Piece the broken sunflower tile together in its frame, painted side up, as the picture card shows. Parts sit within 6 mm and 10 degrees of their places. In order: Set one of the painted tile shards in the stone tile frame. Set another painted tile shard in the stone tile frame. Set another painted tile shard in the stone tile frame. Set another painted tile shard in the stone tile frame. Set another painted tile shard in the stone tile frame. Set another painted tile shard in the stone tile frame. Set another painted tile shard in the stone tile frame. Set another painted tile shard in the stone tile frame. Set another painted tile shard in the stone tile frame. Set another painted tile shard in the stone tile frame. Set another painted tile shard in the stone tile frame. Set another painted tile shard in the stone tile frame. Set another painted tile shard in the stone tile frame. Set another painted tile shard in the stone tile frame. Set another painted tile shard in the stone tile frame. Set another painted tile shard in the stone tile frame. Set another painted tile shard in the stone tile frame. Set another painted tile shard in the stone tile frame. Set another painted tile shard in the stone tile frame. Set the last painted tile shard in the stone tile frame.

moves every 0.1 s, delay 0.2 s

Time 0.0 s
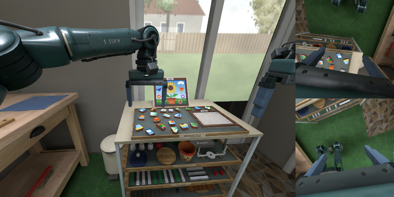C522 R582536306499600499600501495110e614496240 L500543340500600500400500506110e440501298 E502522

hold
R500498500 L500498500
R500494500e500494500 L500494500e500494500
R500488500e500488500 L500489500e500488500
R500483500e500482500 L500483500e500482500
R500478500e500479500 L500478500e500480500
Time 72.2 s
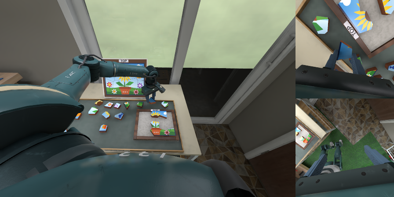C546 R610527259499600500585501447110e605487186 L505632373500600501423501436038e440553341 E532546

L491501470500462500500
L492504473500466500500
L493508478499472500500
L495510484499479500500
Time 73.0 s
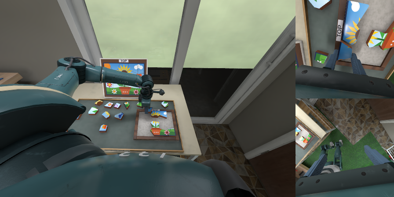C546 R610527259499600500585501447110e605487185 L499635354500600501494501400038e430555338 E532546

hold
hold
L500500501500500498500
L500500502500500496500
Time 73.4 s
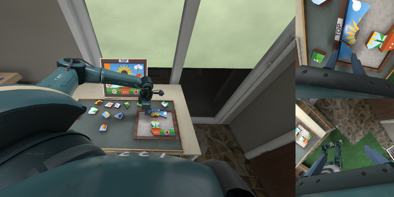C546 R610527259499600500585501447110e605487186 L499636354500600500497500400038e431555338 E532546

L500501501500500495500
L500502500
L500503500
L500504500
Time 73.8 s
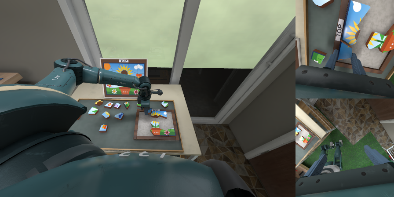C546 R610526259499600500585501447110e605487186 L499636354506600500497501400038e428555337 E532546

L500505500
L500505500
L500505500
L500505500
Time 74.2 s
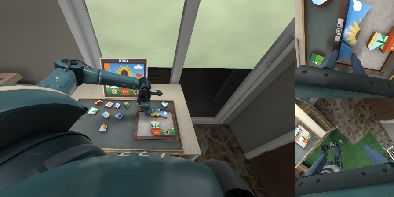C546 R610527259499600500585501447110e605487185 L499638354505600500497501400038e429556337 E532546

L501505500
L501505501
L501505501
L500505501
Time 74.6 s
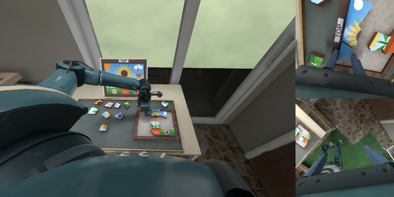C546 R610527259499600500585501447110e605487185 L499640354505600500497501400038e429557337 E532546

hold
L500502500
hold
hold
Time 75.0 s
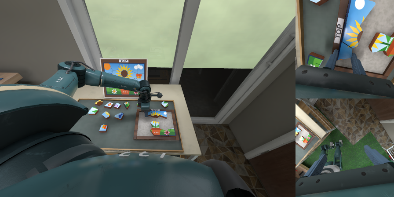C546 R610527259499600500585501447110e605487186 L499642355506600500497501400038e430558337 E532546

L500500500
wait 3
L500500500500500500510
L500500500500500500506
hold
hold
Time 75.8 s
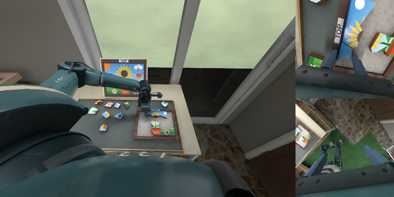C546 R610527259499600500585501447110e605487185 L499642355506600501497501400047e430558337 E532546

hold
hold
L500492500
L500483501500501500500
L497480503500503500500
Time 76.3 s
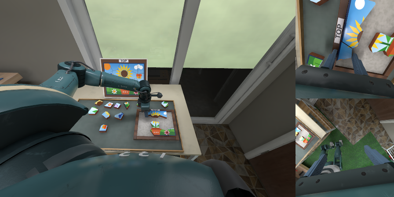C546 R610527259499600500585501447110e605487185 L499641354505600500497501400044e429557337 E532546

L492484505500506500497
L483491509500512501500
L475497514500519501500
L466501519501527501500
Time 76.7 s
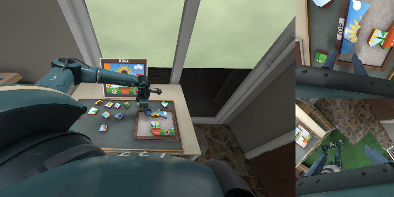C546 R610527259499600500585501447110e605487186 L496634357505600500487501401041e426554336 E532546

L459501524501532501500
L455500525501535502500
L456500525501535503500
L461504522501531502500
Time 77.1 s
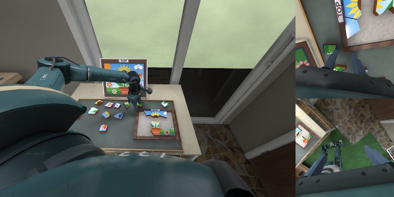C546 R610527259499600500585501447110e605487185 L480634366504600500447502415041e417551333 E532546

L468508519501525502500
L476509513501519502500
L484507509500513501500
L490505506500508501500
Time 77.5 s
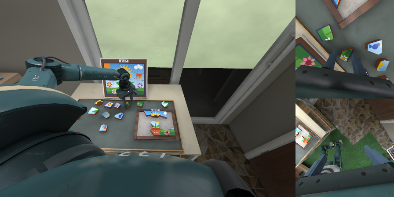C546 R610527259499600500585501447110e605487185 L466637374501600500419501441041e413551330 E532546

L495503503500504501500
L498502501
hold
hold
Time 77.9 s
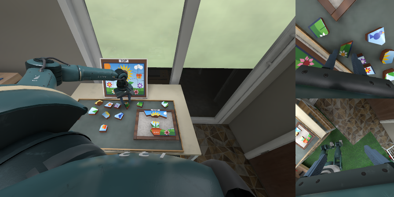C546 R610527259499600500585501447110e605487185 L463638375500600500415500447041e413551330 E532546

hold
L501507500
L501514500500501499500
L500517500
L500513500
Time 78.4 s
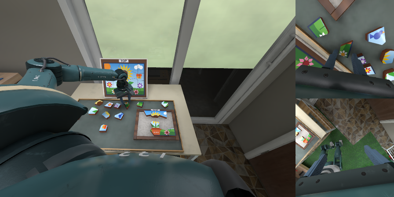C546 R610527259499600500585501447110e605487186 L463640376500600500415500447041e414553331 E532546

L500508500
L500504500
hold
hold
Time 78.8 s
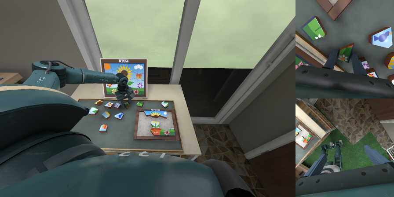C546 R610527259499600500585501447110e605487186 L463645376501600500415501448041e415554331 E532546

L500500500500500500484
hold
hold
hold
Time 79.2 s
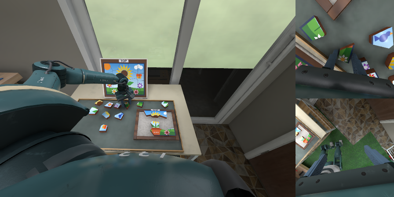C546 R610527259499600500585501447110e605487186 L463645375501600500415501448033e415554331 E532546

hold
hold
L500490500500500500490
L501480500e495489499
L503475497501498500500
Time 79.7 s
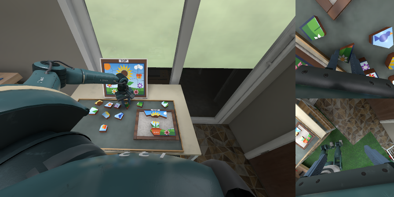C546 R610527259499600500585501447110e605487185 L463644375501600500415500448032e415554331 E532546

L506476490500494500500
L513479480500490500500
L520482471500485500500
L528489460500479500500
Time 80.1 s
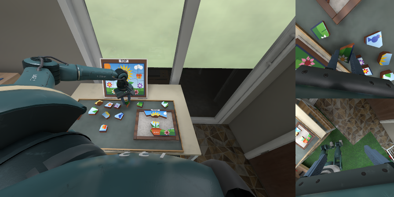C546 R610527259499600500585501447110e605487185 L466634371501600501419501441032e411549329 E532546

L533496451499474500500
L536500446499472500500
L537500445499471500500
L537500445500471499500e520507511
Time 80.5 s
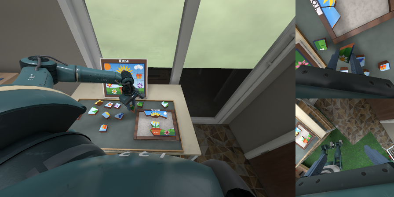C546 R610527259499600500585501447110e605487185 L479632352500600501443501418032e412550330 E532546

L536501446500472499500
L532504453499476500500
L526509461499480500500
L519510472500485500500
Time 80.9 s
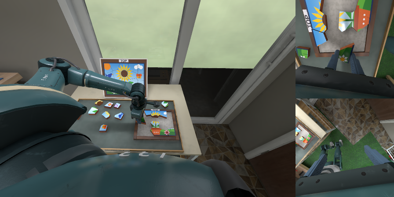C546 R610526259499600500585501447110e605487186 L493632330500600500478500402032e422554335 E532546

L513508480500489500500
L508505488499493499500
L504503494
L501502498500499500500
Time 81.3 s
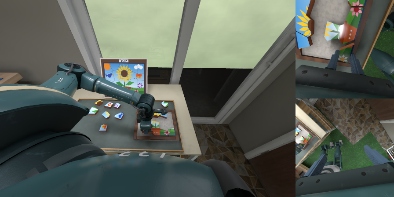C546 R610526259499600500585501447110e605487186 L499635321500600500495500400032e429560336 E532546

hold
hold
hold
hold
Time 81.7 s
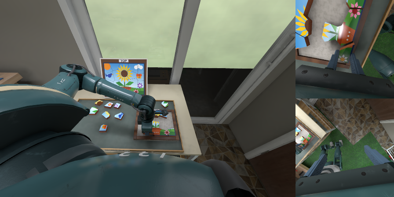C546 R610526259499600500585501447110e605487186 L500636321500600500496500400032e430560336 E532546

L500502501
L500504501
L500506500
L500505500
L500505500500499500500
L500505500
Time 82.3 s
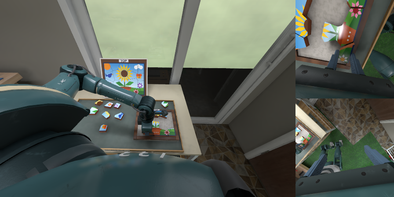C546 R610526259499600500585501447110e605487186 L500638321500600500496500400032e430561336 E532546

L501505499500500500500
L501505499
L502505499
L501505499
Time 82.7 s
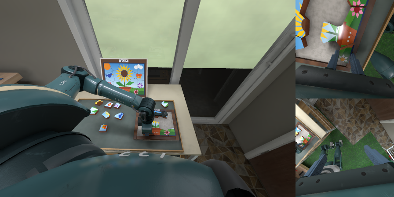C546 R610526259499600500585501447110e605487186 L500640321500600500497500400032e431562336 E532546

L501505499
L501504499
hold
hold
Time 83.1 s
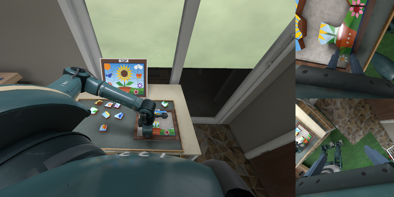C546 R610526259499600500585501447110e605487186 L500642320500600501497501400032e432563336 E532546

L500500500500500500510
L500500500500500500506
hold
L500500500
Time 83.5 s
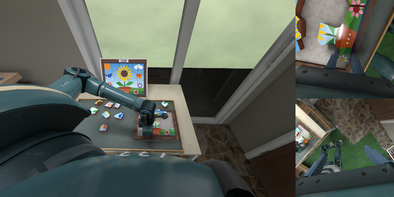C546 R610526259499600500585501447110e605487186 L500642320500600501497501400038e432563336 E532546

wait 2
L500491500
L500483501500499500500
L500479503500496500500
L499483506500491500514
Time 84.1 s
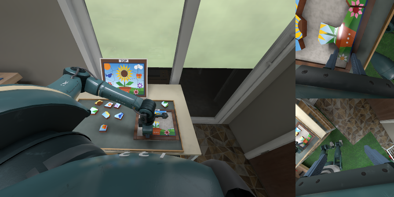C546 R610526259499600500585501447110e605487186 L500639320500600501497501400038e431562336 E532546

L498489512500482500500
L496496519500473500500e494495499
L495500526500463500500e493496498
L495501531500456500500e493497498
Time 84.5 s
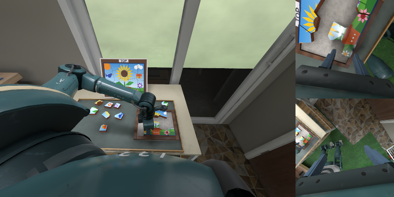C546 R610526259499600500585501447110e605487186 L500634325500600500521501402052e428559336 E532546

L494501533500452500500
L493500535500451500500
L493500535500451500500
L494500534500451500500
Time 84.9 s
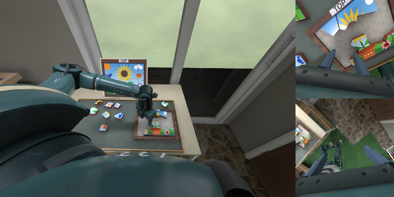C546 R610527259499600500585501447110e605487185 L497634339500600500577500437052e425559335 E532546

L494501533500451500500
L494500533500451500500
L494500534501451500500e504499502
L494500534501451500500
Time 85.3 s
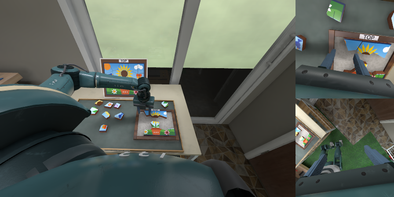C546 R610527259499600500585501447110e605487185 L495634353500600500600500503052e425560334 E532546

L494500534500451500500
L494501533500452500500
L495504529500458500500
L495508523501465500500
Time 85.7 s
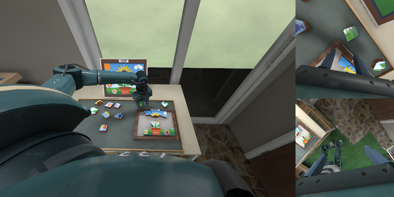C546 R610527259499600500585501447110e605487185 L492634367500600500574500567052e427560335 E532546

L497509517501474500500
L497507512500482500500
L499505507500490500500
L500503504500495500500
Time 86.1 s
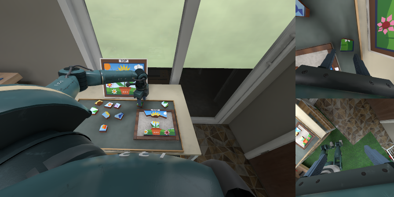C546 R610527259499600500585501447110e605487185 L491637375500600500542500591052e430563336 E532546

hold
L500500501
hold
hold
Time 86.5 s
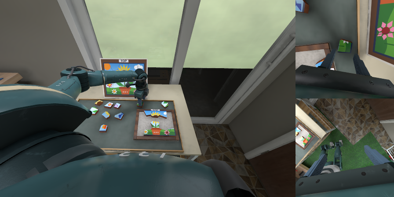C546 R610527259499600500585501447110e605487185 L491638376500600500538500593052e431563336 E532546

L499507500501500500500
L498514500
L498517499
L500513500
L500508500
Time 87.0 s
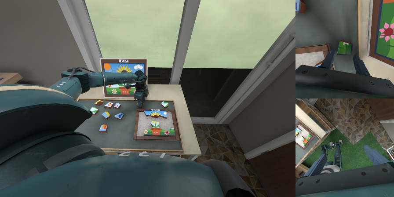C546 R610527259499600500585501447110e605487185 L490643376500600501537499593052e431565335 E532546

L500504500
hold
hold
L500500500500500500483
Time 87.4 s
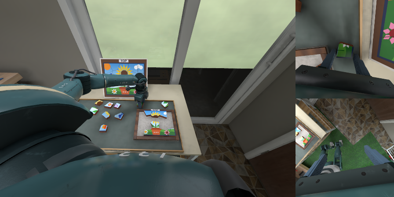C546 R610527259499600500585501447110e605487185 L491645376500600501538499593052e432566335 E532546

hold
hold
hold
hold
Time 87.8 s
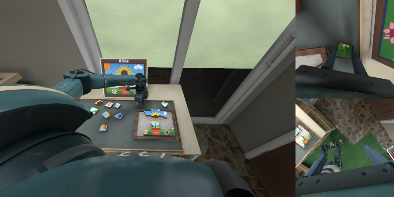C546 R610527259499600500585501447110e605487186 L491645376500600501538499593042e432566335 E532546

hold
L500490500500500500490
L500480500
L500475498500503500500
L500476495500508500500
